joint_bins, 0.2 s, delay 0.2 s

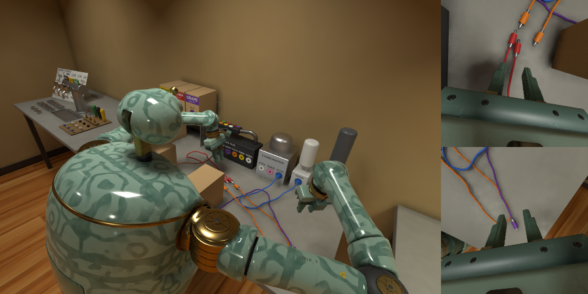R joints 97 78 -73 116 125 -100 28, 484 -352 170, 23 19 -96, 64 -76 0, 30. L joints 106 30 -95 78 133 -87 -22, 600 110 116, -2 -34 -94, -100 5 1, 29. Torso joints 221. Base. Camera -142 -419 732, 70 50 -51, 60 -80 4

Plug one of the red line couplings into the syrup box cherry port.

134 128 128 122 131 117 148 70 128 126 128 129 127 128 128 68 128 128 128 128
